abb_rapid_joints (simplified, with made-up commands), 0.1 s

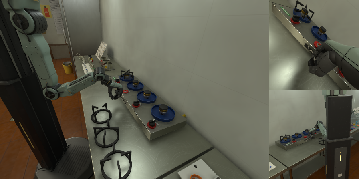R joints -8 -4 123 23 -90 -34, 467 153 80, 0 0 -100, 66 75 0, 29, tips 20 31 148, 31 79 150, 8 79 149, -13 50 69. Torso joints 720. Base. Camera 689 -642 603, -8 87 -48, 99 11 4
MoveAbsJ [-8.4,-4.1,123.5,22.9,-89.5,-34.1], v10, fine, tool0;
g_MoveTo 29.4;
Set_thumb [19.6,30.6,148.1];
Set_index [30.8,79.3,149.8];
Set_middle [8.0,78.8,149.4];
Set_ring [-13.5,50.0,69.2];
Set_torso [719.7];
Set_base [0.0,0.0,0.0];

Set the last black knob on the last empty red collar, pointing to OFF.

MoveAbsJ [-13.1,-2.7,126.1,15.9,-89.5,-22.2], v300, fine, tool0;
g_MoveTo 14.5;
Set_thumb [22.5,63.5,137.2];
Set_index [28.7,62.3,144.8];
Set_middle [6.8,62.8,143.4];
Set_ring [-13.5,51.0,67.2];
Set_base [-0.1,0.0,0.0];
